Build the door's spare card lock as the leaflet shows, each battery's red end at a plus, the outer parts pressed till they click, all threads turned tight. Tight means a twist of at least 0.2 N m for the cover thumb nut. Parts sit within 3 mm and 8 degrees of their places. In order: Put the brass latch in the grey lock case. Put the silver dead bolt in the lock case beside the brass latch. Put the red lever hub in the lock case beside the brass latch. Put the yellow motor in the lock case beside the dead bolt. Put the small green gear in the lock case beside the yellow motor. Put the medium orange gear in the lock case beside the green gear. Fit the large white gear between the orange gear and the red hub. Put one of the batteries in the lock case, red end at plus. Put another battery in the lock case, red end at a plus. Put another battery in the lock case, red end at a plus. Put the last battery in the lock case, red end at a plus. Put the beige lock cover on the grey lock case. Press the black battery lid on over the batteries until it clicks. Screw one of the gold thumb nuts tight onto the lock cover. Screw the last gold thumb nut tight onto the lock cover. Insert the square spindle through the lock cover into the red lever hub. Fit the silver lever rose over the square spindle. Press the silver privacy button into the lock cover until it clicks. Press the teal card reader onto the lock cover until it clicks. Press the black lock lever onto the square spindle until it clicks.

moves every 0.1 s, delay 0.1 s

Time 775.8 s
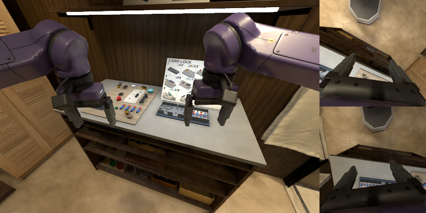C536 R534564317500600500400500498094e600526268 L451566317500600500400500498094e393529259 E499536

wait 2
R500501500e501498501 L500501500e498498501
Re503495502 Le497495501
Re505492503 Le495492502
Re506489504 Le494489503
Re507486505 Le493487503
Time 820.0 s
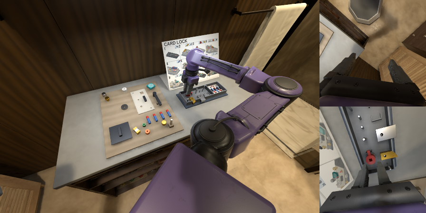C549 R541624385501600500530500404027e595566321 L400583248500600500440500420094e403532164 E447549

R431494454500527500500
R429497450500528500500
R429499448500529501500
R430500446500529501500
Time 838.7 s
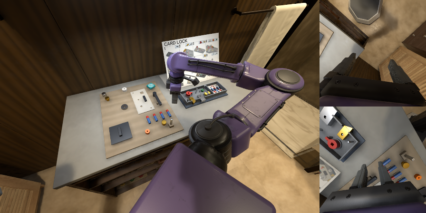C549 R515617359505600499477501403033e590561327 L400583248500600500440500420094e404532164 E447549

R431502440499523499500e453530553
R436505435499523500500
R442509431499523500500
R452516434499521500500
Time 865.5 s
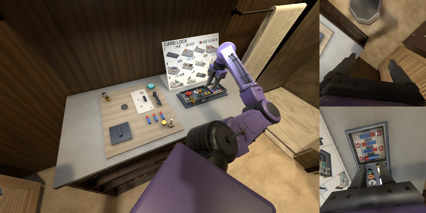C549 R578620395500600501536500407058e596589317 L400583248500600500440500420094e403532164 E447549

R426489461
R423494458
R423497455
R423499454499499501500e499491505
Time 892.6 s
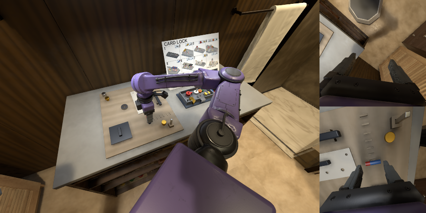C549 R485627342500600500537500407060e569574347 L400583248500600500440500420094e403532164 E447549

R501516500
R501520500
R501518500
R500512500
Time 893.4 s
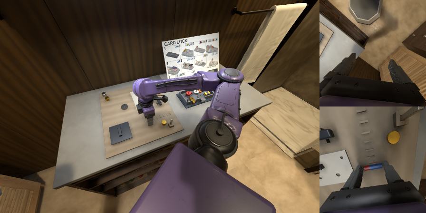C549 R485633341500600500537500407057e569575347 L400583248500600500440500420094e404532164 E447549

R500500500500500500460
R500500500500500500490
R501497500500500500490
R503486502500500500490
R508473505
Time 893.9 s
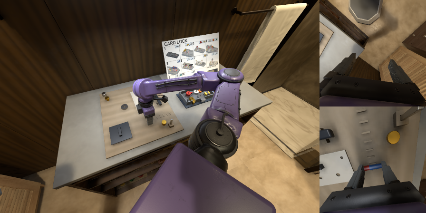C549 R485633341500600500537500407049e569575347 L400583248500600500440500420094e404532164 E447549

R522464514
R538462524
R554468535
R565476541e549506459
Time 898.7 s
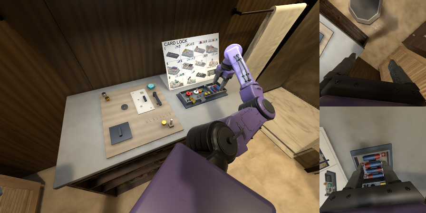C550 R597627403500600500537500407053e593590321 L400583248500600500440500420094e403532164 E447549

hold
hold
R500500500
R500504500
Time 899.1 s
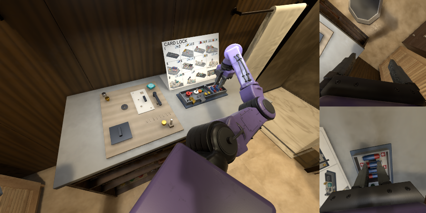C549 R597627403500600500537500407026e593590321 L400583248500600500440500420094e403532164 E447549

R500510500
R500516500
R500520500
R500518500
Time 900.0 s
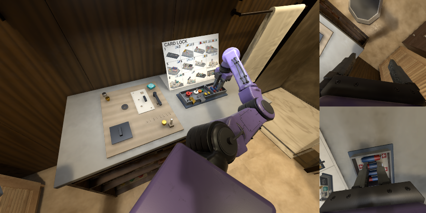C549 R597631404501600501537500407025e594591322 L400584248500600500440500420094e404532165 E447549

R500499500499501501500
R495488499499503501500
R486477498500507501500
R465471494500514501497
R444473489500521500500e504487498
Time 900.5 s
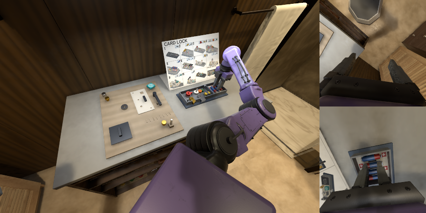C550 R594627403500600500533500406026e594588320 L400583248500600500440500420094e403532163 E447549

R426481485500527500500
R417489484500530500500
R412495484499532501500
R410498483499532501500
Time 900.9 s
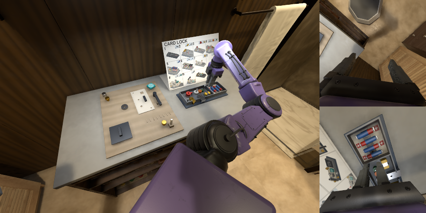C549 R573621399501600501506501400023e595584320 L400583248500600500440500420094e404532164 E447549

R409499482499533501500
R409500482500533501500
R409501482500533501500
R409501482500533501500
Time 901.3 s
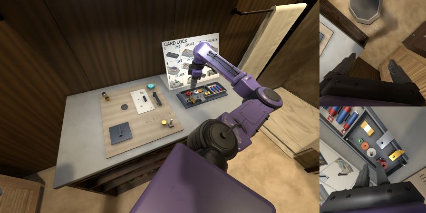C549 R546620394501600500472501404023e591578327 L400583248500600500440500420094e404532164 E447549

R409501482500533501500
R409500482500533501500
R409500483500532501500
R410501483500532501500
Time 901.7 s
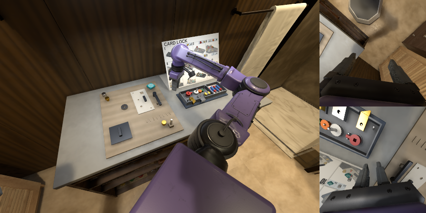C549 R521621390501600500444501417023e584575335 L400583248500600500440500420094e403532164 E447549

R411504483500532501500
R413508483500532501500
R423515485500529500500
R436519487500525500500
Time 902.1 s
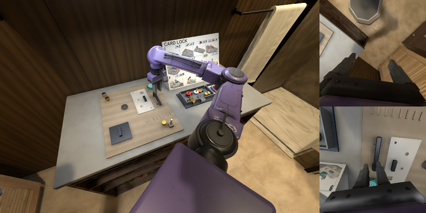C549 R490622384500600500417500444023e564573349 L400583248500600500440500420094e404532164 E447549

R458517492500517501500
R478511496500510501500
R492504499
hold
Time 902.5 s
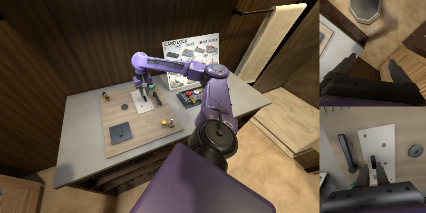C550 R477627381501600500408501460023e556573352 L400583248500600500440500420094e404532164 E447549

hold
hold
R500509500
R501517499
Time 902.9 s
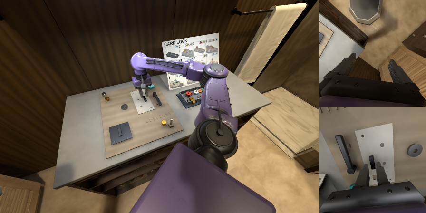C549 R477627381500600500408500461023e555573352 L400583248500600500440500420094e403532164 E447549

R501521499
R501519499
R500512500
R500506500
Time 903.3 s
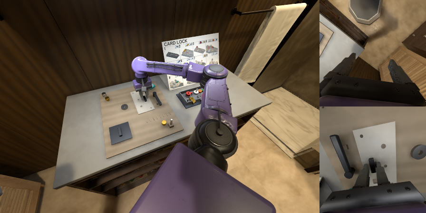C550 R477633381500600500408500461023e556574352 L400583248500600500440500420094e403532164 E447549

hold
R501500500501500500477
hold
R500500500
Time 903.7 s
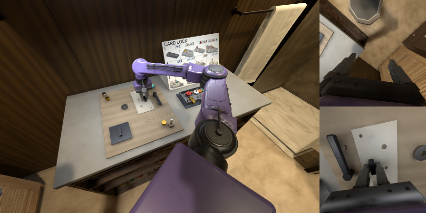C549 R477634381500600500408500461013e556574352 L400583248500600500440500420094e404532164 E447549

hold
R500498500500501500500
R503486499500504500500
R508471497500509500500
R523459492500518500500
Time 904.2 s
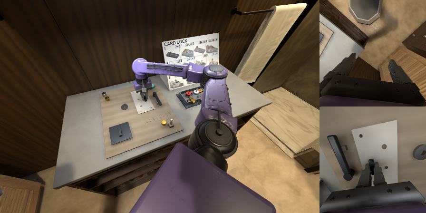C550 R478631381500600500407500464013e557573352 L400583248500600500440500420094e404532163 E447549

R540455486500528500500
R559461483500536500500
R572470483500540500500
R581481485500542500500
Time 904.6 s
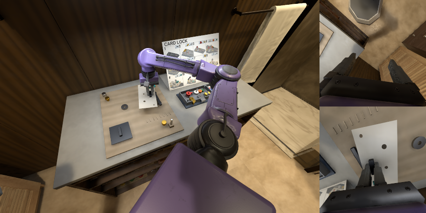C549 R492618377500600501400500496013e570573346 L400583248500600500440500420094e404532164 E447549

R584490489499543500500e563513452
R586496493499543500500
R587498499499543500500
R587499504500543499500
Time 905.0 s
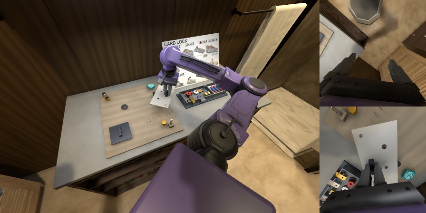C550 R515616374499600500406499535013e584577335 L400583248500600500440500420094e403532164 E447549

R587500510500543499500
R585502516500543499500
R583504520500542500500
R575508522500539500500
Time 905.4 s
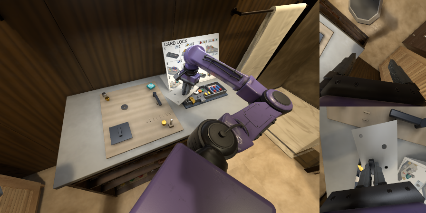C549 R544617378500600500436500577013e598579316 L400583248500600500440500420094e403532164 E447549

R564511521500534500500
R543510515500524499500e504504490
R524506509e502504495
Re501503498
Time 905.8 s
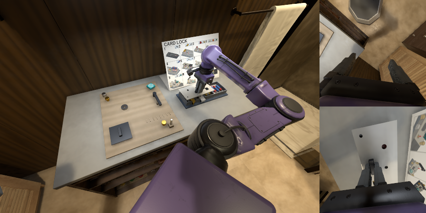C550 R560620383500600500462500592013e600579311 L400583248500600500440500420094e403532164 E447549

hold
hold
hold
hold
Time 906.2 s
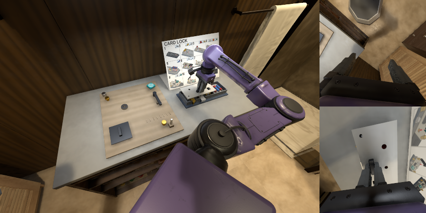C550 R561619384500600500463500593013e600579311 L400583248500600500440500420094e404532164 E447549

R500507500500500501500
R500514500
R500518500
R500517500
R500511500
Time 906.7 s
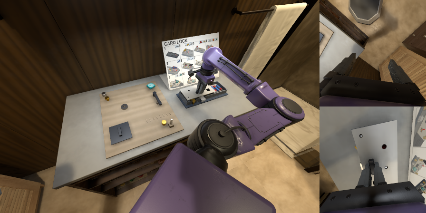C550 R561623384500600500463500593013e601580311 L400583248500600500440500420094e404532164 E447549

R500506499
hold
hold
hold
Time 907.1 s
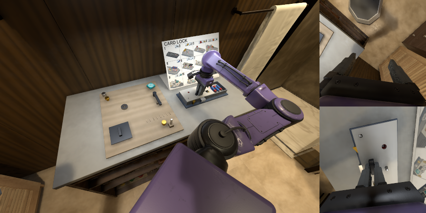C549 R561626384500600500463500593013e601581310 L400583248500600500440500420094e404532164 E447549

hold
R500501500500500500510
R500501500500500500504
hold
hold
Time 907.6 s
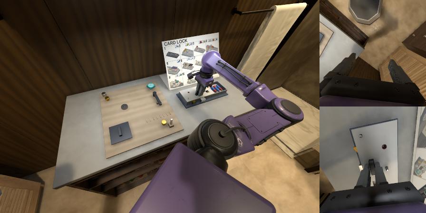C549 R561626384500600500463500593017e601581310 L400583248500600500440500420094e404532164 E447549

R499493500
R498481499
R488474493500496500500
R473474484500489500500e498493505
R454481474500481500506
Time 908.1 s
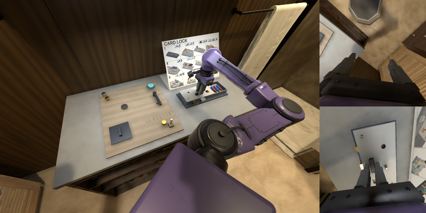C550 R560621383500600500462500592017e600578311 L400583248500600500440500420094e403532164 E447549

R438488466500475500500
R429493460499472500500
R425497457499470500500
R423498456499469500500e485497530
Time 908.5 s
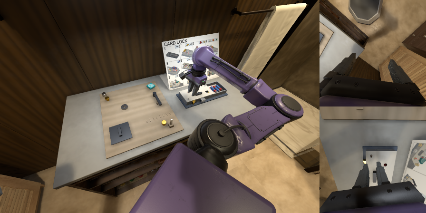C549 R541617373500600500440500580023e599577315 L400583248500600500440500420094e403532164 E447549

R423500456500469501500
R423500456500469501500
R423500456500469501500
R423500455499469500500
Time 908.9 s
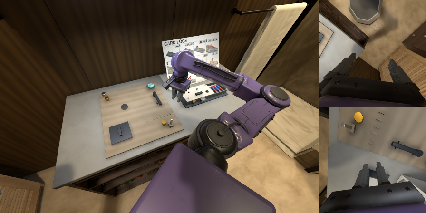C549 R521616362500600500419500559023e594576323 L400582248500600500440500420094e404532164 E447549

R422500455499469500500
R422500455499469500500
R422500456500468501500
R422501456500468501500
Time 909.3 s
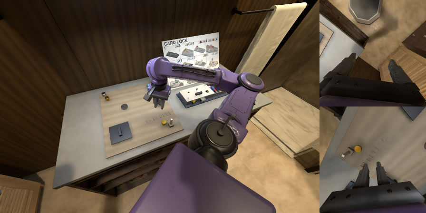C549 R494616346501600500403501526023e574573344 L400582248500600500440500420094e404532164 E447549

R422502456500468501500
R422505456500469501500
R423509456500469501500
R430517460500471501500
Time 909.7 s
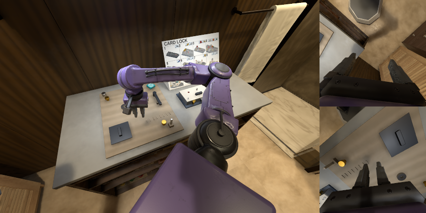C549 R470617333501600500400501492023e547571354 L400582248500600500440500420094e404532164 E447549

R441525466500474501500
R458526476500480501500e450512501
R475519486e472512500
hold
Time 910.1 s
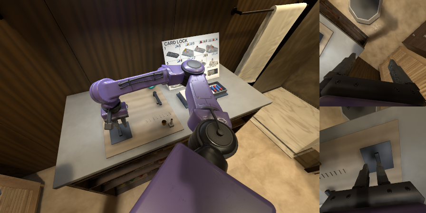C549 R453624323501600500406501466023e529573356 L400583248500600500440500420094e404532164 E447549

hold
hold
hold
R500500500500487500500
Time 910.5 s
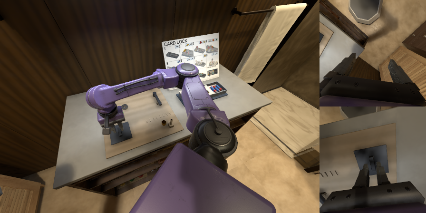C549 R451626322500600500407500463023e528574356 L400583248500600500440500420094e403532164 E447549

R500500500500475500500
R500499500500464500500e501508500
R500499500500460500500
R500500500500458500500
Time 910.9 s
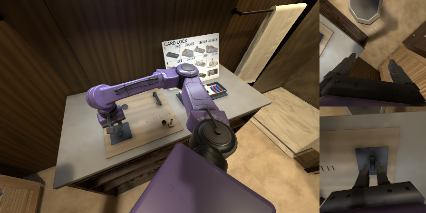C549 R451626322500600500416500446023e528575356 L400583248500600500440500420094e404532164 E447549

R500500500500458500500
R500500500500458500500e498509499
R500500500500458500500
R500500500500458500500
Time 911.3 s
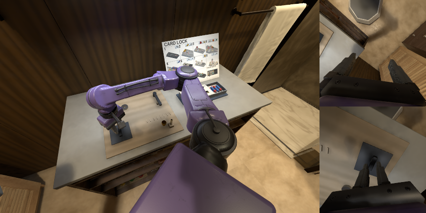C549 R451626322500600500453500412023e528578356 L400583248500600500440500420094e403532164 E447549

R500500501500458500500e499510499
R500500500500458500500
R500500500500458499500
R500500500500459500500e499509499
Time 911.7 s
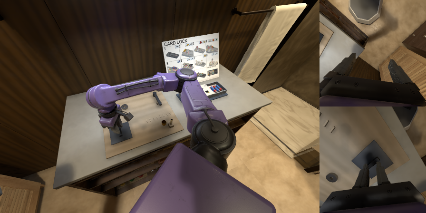C549 R451626322500600500496500400023e528581355 L400583248500600500440500420094e404532164 E447549

R500500500500461500500
R500500500500471500500
hold
hold
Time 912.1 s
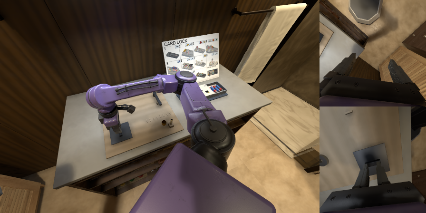C549 R451626322500600500532500405023e527583355 L400583248500600500440500420094e404532164 E447549

hold
hold
hold
R501500500500512500500
R501500500500525500500e500497500
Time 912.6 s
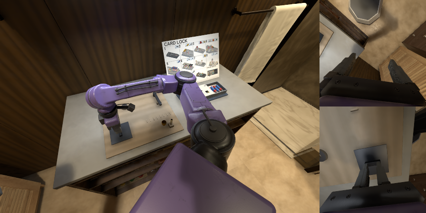C549 R451626322500600500537500407023e527583355 L400583248500600500440500420094e404532164 E447549

R501500501500536500500
R500500500500540500500
R500500500500541500500e501491501
R500500500500542500500
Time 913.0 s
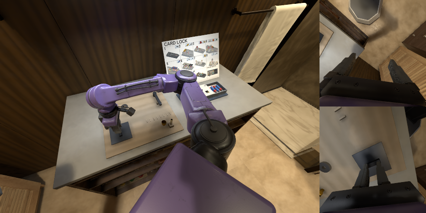C549 R451626323500600500508500400023e528581355 L400583248500600500440500420094e404532164 E447549

R500500500500542500500e502493501
R500500500500542500500
R500500500500541500500
R500500500500542500500e502493501
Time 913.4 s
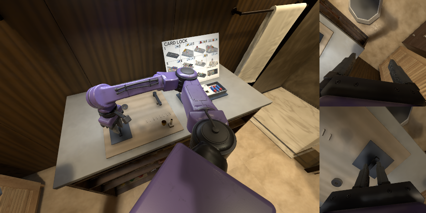C549 R451626323500600500464500407023e528579356 L400583248500600500440500420094e404532164 E447549

R500500500500542500500
R500500500500542500500
R500500500500541500500e500493499
R501500500500539500500
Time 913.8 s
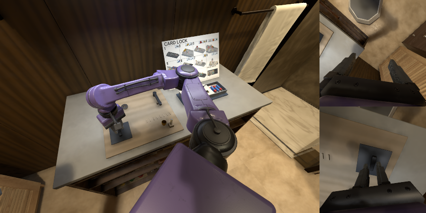C549 R451626322500600500427500432023e528576356 L400583248500600500440500420094e404532164 E447549

R501500500500529500500
R501500500500517500500
hold
hold
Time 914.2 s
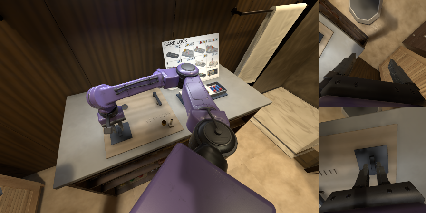C549 R451626323500600500408500461023e528574356 L400583248500600500440500420094e404532164 E447549

hold
hold
R500500500500488500500
R500500500500475500500e499507499
R500500500500464500500
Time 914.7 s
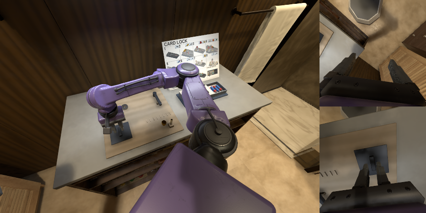C549 R451626323500600500408500461023e528574356 L400583248500600500440500420094e404532164 E447549

R500500500500460500500
R500500500500459500500e500508500
R499499499500458500500
R500499499500458500500
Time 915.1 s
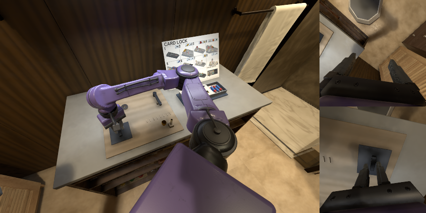C549 R451626323500600500434500425023e528577356 L400583248500600500440500420094e404532164 E447549

R500499500500458500500e498509499
R500500500500458500500
R500500500500458500500
R500500500500459500500e499510499
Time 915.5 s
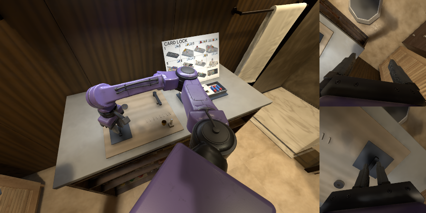C549 R451626323500600500468500405023e528578356 L400583248500600500440500420094e404532164 E447549

R500500500500459500500
R500500500500459500500
R500500500500460500500e499510499
R500500500500471500500
